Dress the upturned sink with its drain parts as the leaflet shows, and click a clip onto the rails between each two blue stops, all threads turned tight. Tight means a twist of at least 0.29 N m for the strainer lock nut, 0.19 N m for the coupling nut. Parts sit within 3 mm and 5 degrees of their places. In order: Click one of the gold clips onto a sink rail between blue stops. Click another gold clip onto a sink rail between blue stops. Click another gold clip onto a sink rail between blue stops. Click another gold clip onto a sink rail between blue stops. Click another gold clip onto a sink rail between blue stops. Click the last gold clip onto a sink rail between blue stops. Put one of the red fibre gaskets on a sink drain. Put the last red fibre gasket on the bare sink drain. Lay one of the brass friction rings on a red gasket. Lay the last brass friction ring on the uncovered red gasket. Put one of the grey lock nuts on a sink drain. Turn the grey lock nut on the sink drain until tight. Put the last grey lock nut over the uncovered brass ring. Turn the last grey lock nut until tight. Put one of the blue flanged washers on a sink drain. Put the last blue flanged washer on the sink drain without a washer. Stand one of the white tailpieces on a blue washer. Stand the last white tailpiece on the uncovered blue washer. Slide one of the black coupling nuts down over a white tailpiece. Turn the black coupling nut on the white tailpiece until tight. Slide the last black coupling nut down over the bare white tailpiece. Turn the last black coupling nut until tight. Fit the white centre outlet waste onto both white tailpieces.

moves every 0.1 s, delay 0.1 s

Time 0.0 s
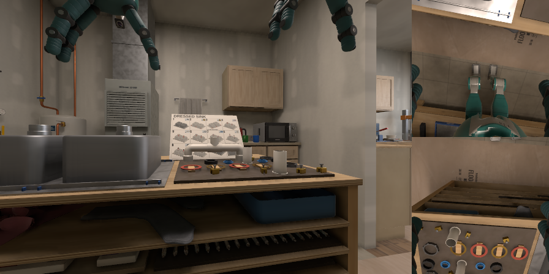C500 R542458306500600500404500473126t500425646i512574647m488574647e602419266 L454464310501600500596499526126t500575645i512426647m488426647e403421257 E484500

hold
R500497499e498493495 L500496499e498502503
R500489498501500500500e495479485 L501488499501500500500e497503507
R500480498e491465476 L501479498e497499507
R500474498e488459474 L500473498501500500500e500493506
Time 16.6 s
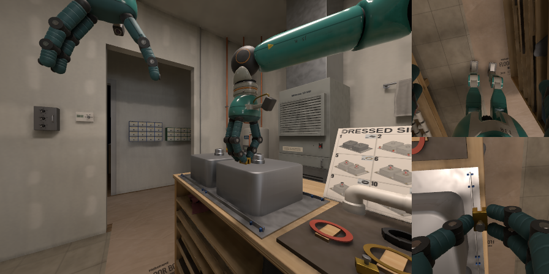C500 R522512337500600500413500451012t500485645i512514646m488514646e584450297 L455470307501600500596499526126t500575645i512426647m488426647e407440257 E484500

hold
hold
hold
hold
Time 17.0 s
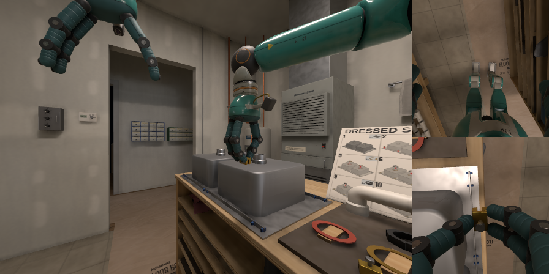C500 R522512337500600500413500451012t500485645i512514646m488514646e585450297 L455470307501600500596499526126t500575645i512426647m488426647e407440257 E484500

E490507
E464523
E432544
E408561
E402565
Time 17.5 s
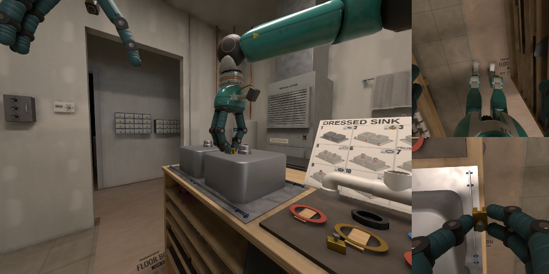C505 R508510339500600500420500440012t500485645i512514646m488514646e575448307 L445468301501600500592499538126t500575645i512426647m488426647e404438245 E477505

E417555
E448534
hold
hold
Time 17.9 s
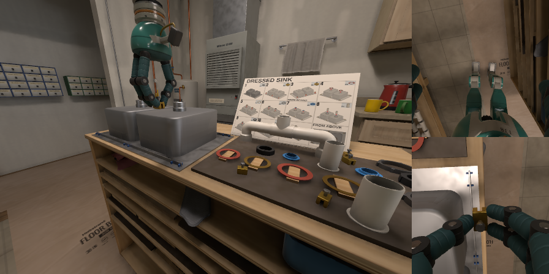C519 R466504335500600500447500416012t500485645i512514646m488514646e540441330 L421462277501600500573499569126t500575645i512426647m488426647e403432211 E456519

hold
hold
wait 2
R503500500
R506501501
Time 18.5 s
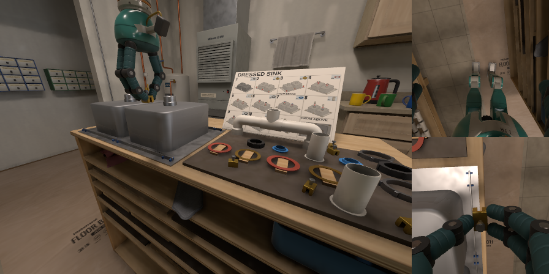C520 R462503334500600500449500414012t500485645i512514646m488514646e537441331 L419461275501600500570499571126t500575645i512426647m488426647e403432208 E454520

R508504502500501500500
R508507502
R508509502
R507508502
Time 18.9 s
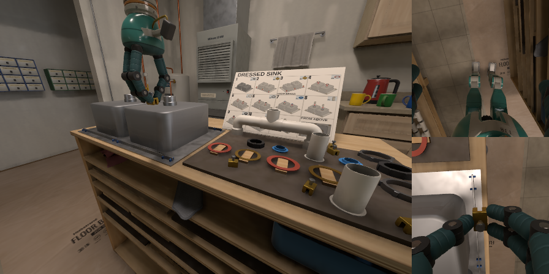C520 R466505335500600500448500414012t500485645i512514646m488514646e540442332 L419461275501600500570499571126t500575645i512426647m488426647e403432208 E454520

R505507501
R502507500
hold
R500501500
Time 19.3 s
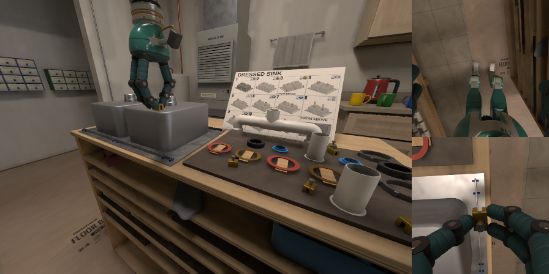C520 R468508336500600500448500414012t500485645i512514646m488514646e542443332 L419461275501600500570499571126t500575645i512426647m488426647e403432208 E454520

hold
hold
R502504501
R504510502
R506518502
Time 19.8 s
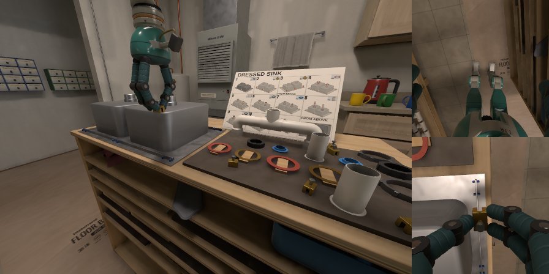C520 R468510336500600500448500414012t500485645i512514646m488514646e542443332 L419461275501600500570499571126t500575645i512426647m488426647e403432208 E454520

R506524502
R504528502
R502528501
R500528500
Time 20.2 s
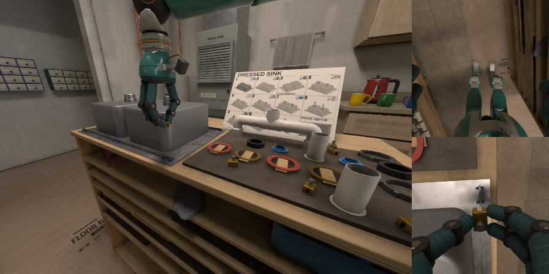C520 R470521337500600500448500414012t500485645i512514646m488514646e543447334 L419461275501600500570499571126t500575645i512426647m488426647e403432208 E454520

R500528500
R500528500
R500526500
R500519499
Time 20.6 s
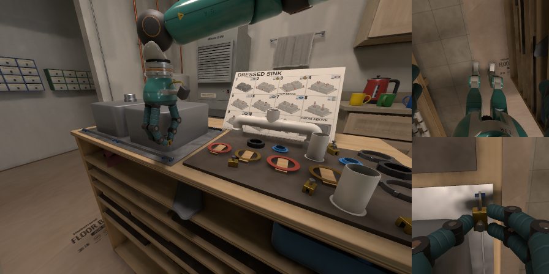C520 R471533337500600500449500414012t500485645i512514646m488514646e542453335 L419461275501600500570499571126t500575645i512426647m488426647e403432208 E454520

R500511500e498502500
R500505500e499499500
Re500499500
hold
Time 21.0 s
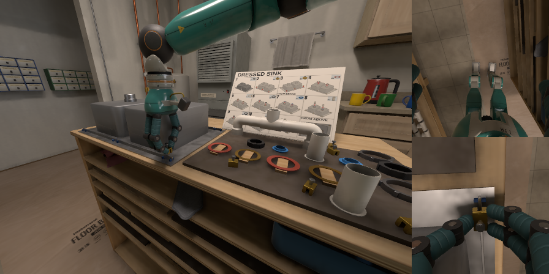C520 R471538337500600500449500414012t500485645i512514646m488514646e541454335 L419461275501600500570499571126t500575645i512426647m488426647e403432208 E454520

hold
R500501500t500506497
R499502500t500508496i500495498m500495498
R499503500
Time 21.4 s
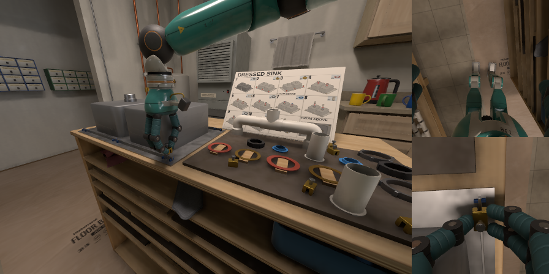C520 R471538337500600500449500414012t500485645i512515646m488515646e541455335 L419461275501600500570499571126t500575645i512426647m488426647e403432208 E454520

R500505500t500508497i500494498m500494498
R500506500
R500506500
R500505500
